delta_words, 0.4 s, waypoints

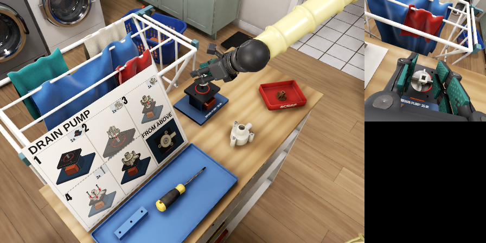R 67 647 733, -55 69 48, 65 0 76, 39. Camera 817, 0 78 63, 100 0 0

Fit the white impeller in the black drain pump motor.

R right 1 down 14 away 16 cw 2 close 9
